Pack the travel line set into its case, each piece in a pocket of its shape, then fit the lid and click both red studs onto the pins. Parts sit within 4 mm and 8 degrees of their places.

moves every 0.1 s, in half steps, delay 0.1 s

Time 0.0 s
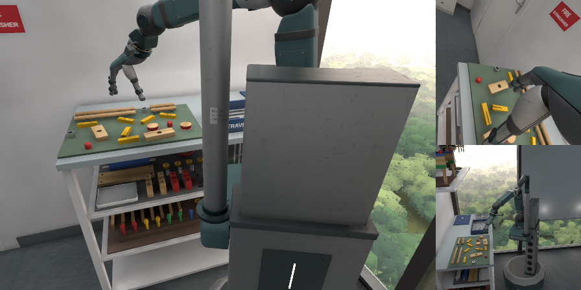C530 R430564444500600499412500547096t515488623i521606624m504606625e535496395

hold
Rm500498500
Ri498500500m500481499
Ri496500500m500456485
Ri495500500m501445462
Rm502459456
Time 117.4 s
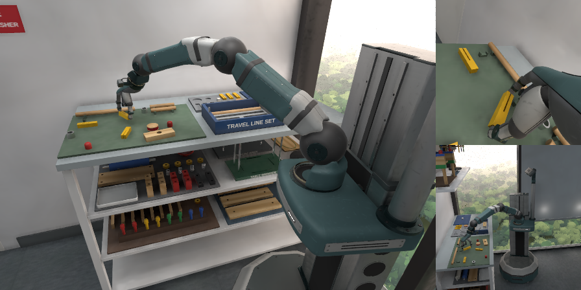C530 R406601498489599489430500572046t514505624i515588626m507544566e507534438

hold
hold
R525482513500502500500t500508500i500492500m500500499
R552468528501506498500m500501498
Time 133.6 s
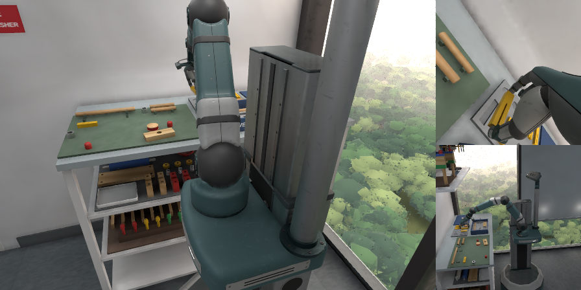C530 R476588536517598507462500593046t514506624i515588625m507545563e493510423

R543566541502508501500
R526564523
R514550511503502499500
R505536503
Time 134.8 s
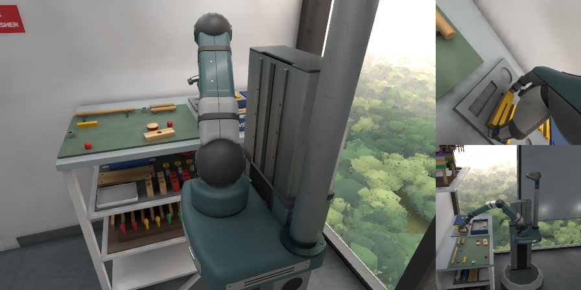C530 R486606546517598506469499595046t514506624i515588625m507545563e495520435

R500508500
R497504501
R496502500
hold
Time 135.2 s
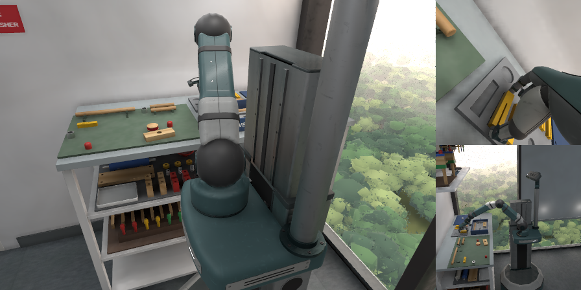C530 R486608546517598507470499595046t514506624i515588625m507545563e495520435

R498500499500500500500
hold
hold
hold
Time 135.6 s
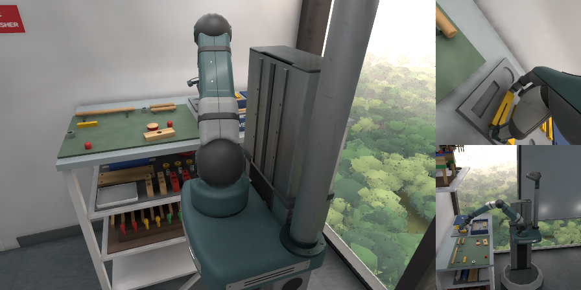C530 R485608546517598507470499595046t514506624i515588625m507545563e495520435

R498500499t501506500i500493500
Rt500502500i500498500
Rt500499500i500501500
Rt500497500i500503500
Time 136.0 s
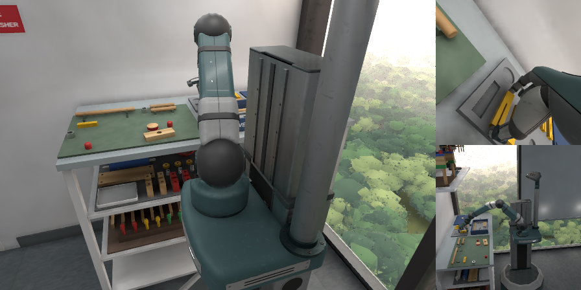C530 R485608546517598507470499595046t514505624i515588625m507545563e495520435

Rt500496500i500504500
hold
Rt500499500m500499503
Rm500499507
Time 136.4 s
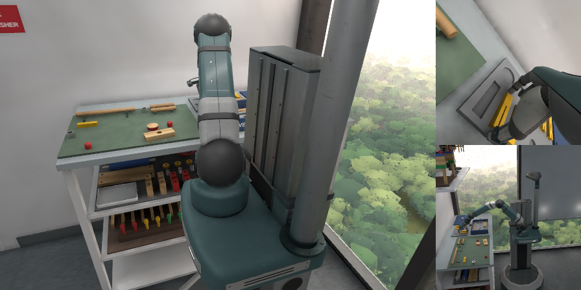C530 R485608546517598507470499595052t514501624i515592625m507545563e495520435

R500498500m500498507
R500486500t501500500i500499500m500500506
R500472500m500500504
R500462500
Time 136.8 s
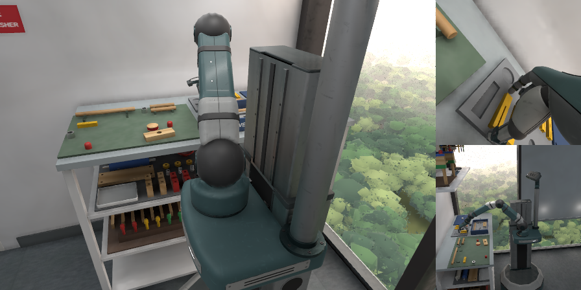C530 R485607546517598507470499595051t515502624i515592625m507543571e495520435

R500460500m500500502
R500474500
R500490500
hold
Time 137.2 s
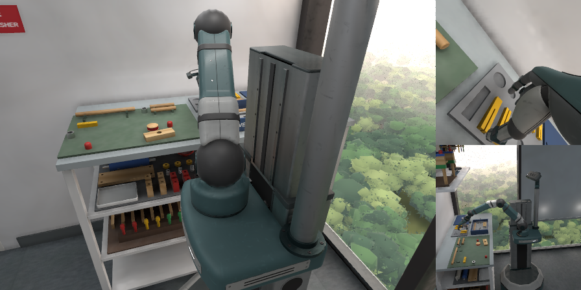C530 R485599546517598507470499595051t515501624i515592625m507543574e495518433

hold
R470492488502496501500t500498500i500503500
R435484476503492502500
R413486466506490506500
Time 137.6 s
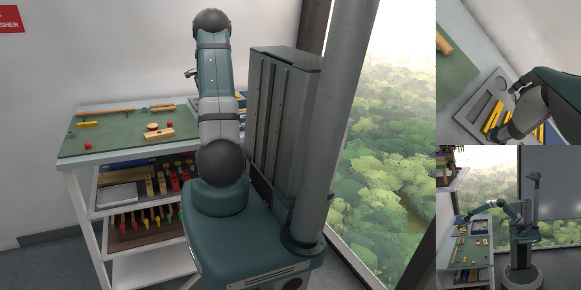C530 R480598544516598508468498595053t515501624i515593625m507543574e494517432

R400494463506488506500
R394500461506486506500
R391500462506486506500
R393500460505488508500
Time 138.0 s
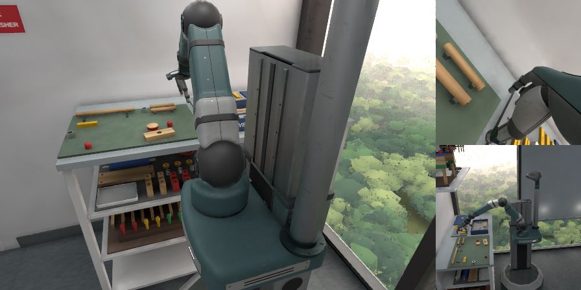C530 R459597536511598514459492591054t515500624i515594625m507543574e488513426

R393500460505488508500
R391500459505486508500
R391500459505486508500
R393500460505486508500
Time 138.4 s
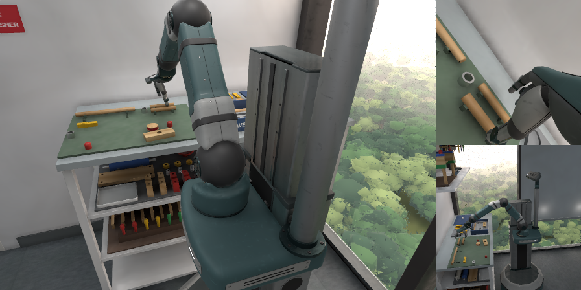C530 R436597528504598518451486586054t515500624i515594625m507543574e482511422

R393498460504486509500
R391500459504486509500
R391500459504486509500
R393500460504486509500
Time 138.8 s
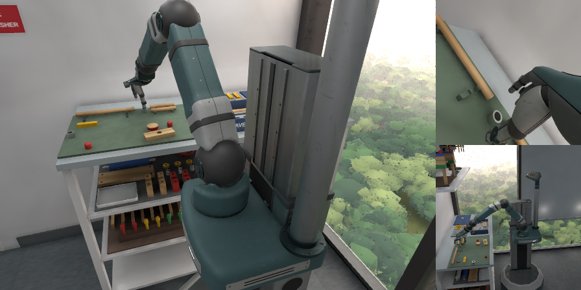C530 R413597520496598521443480580054t515500624i515594625m507543574e475512419

R394500462504488509500
R393500460502488511500
R393500460502488511500
R395500460501488510500
